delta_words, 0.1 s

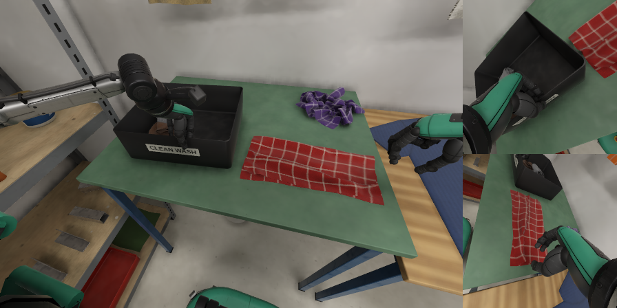R 368 316 252, 0 100 0, -70 0 71, 28, tips 15 25 124, 24 69 126, 7 68 125, -10 40 66, -21 39 60. L -138 354 368, -6 98 -20, -24 -21 -95, 0, tips 15 -38 123, 21 -52 125, 4 -51 124, -12 -49 121, -28 -50 109. Base. Head 17 41. Camera 1307, -2 74 68, 100 3 0

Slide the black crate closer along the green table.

R right 0 open 1t500500500i500500500m500500500r500500500l500500500 L left 5 near 27 tipaway 0t500473488i499514494m501506497r500503499l500500500 B500500500
